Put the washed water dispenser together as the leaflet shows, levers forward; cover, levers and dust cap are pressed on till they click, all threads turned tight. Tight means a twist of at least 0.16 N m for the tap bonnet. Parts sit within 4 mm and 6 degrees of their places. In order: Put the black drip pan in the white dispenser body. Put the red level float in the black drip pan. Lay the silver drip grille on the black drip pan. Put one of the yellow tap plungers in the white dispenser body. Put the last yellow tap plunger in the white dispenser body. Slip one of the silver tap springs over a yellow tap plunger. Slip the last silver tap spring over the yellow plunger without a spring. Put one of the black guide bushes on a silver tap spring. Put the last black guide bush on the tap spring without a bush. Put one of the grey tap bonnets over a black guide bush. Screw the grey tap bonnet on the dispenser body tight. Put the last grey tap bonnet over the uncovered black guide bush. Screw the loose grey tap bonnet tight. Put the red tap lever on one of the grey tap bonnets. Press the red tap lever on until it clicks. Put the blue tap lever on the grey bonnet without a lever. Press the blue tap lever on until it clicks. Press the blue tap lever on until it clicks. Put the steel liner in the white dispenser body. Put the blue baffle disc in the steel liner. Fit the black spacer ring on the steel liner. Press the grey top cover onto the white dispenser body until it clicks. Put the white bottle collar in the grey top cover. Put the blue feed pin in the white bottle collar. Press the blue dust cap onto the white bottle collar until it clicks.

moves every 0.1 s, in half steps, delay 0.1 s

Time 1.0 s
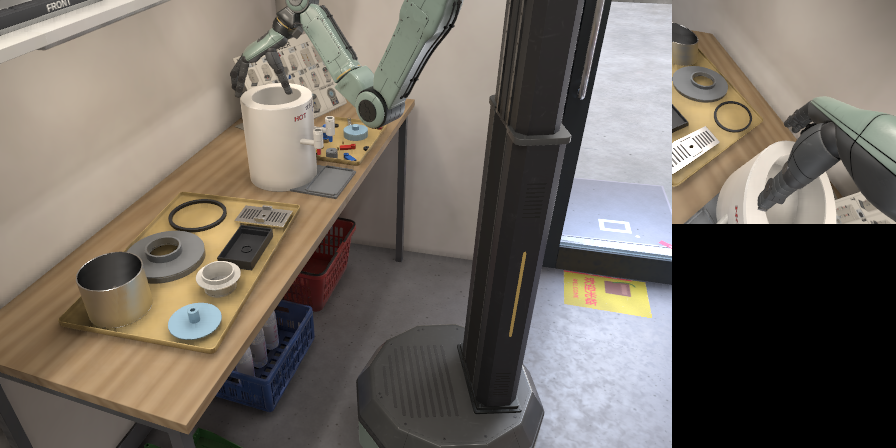C533 R445643636500600500400500498115t519487648i527625649m505626650r484626645e523641597

hold
Rm500498500
Ri497500500m500477498r500488501
Ri495500500m501448482r500451492
Ri494500499m502437455r502431465
Ri495500499m502457451r503444438
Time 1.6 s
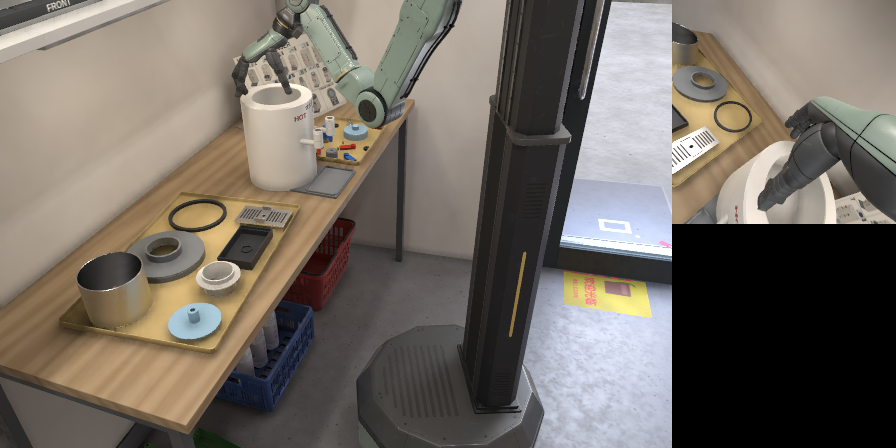C533 R445643636500600500400500498110t519487648i525625649m505608649r484616646e523641597

Rm502483467r504476447
Rm501496487
Rm500498492r500499493
Ri500501500m500499494r500500498
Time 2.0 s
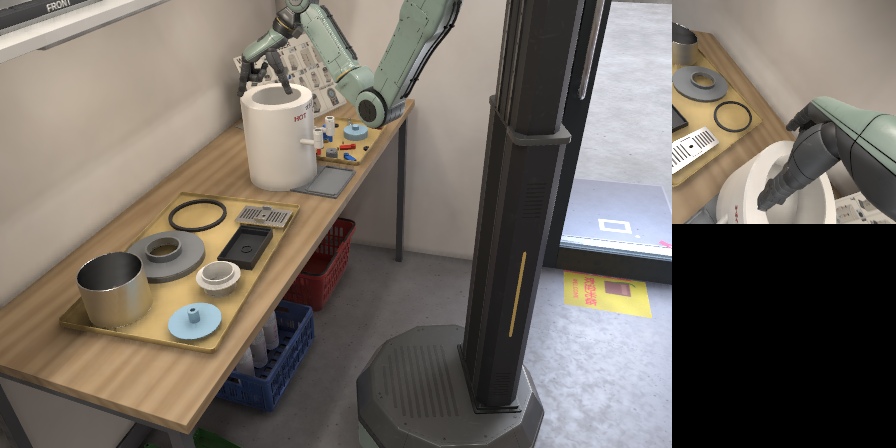C533 R445643636500600500400500498080t520487647i520620650m508553595r487549582e524641597

R494494496500508502500t500503501i500498500r500500499
R484484490500524506500t500507501i500494500
R478480489500530506500t500510501i500492500
R480482487500526506500t500510500i500491500
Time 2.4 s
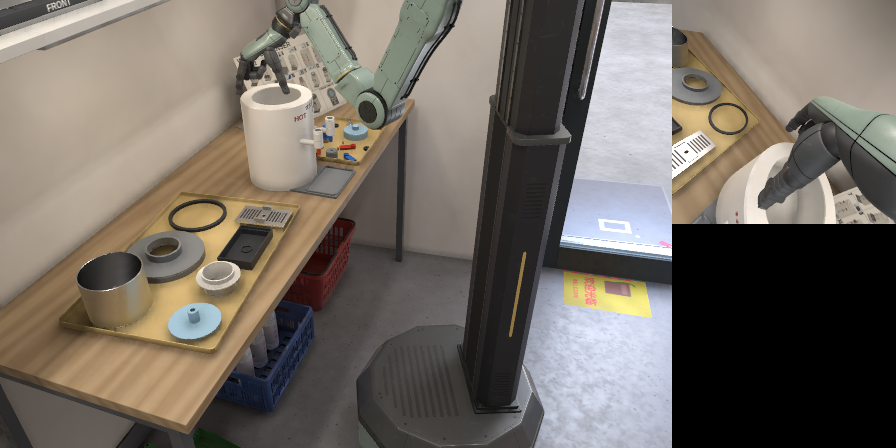C533 R443642636498600500400498507075t520491648i520616650m508552589r487549580e523641596

R486488490502518506500t500510500i500491500
Rt500510500i500490500
Rt500510500i500490500
Rt500511500i500489500
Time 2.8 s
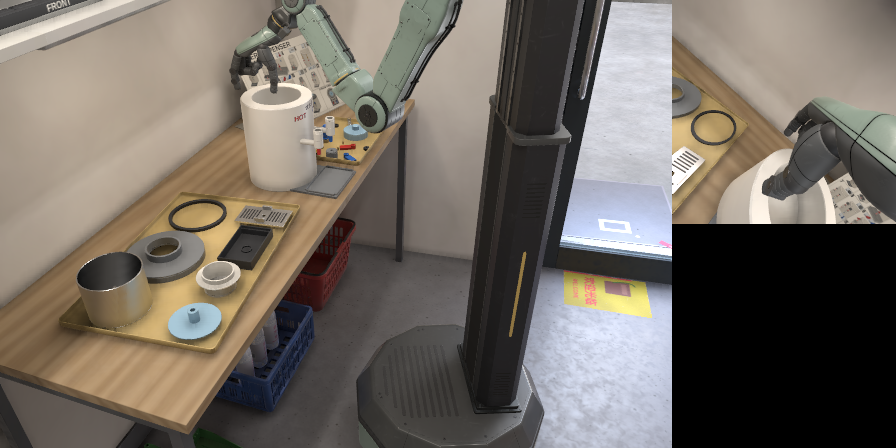C533 R440639634495600501402494521057t520502649i520606650m508552589r487549580e523642593

Rt500511500i500489500
Rt500510500i500489500
Rt500510500i500490500
Rt500510500i501490500
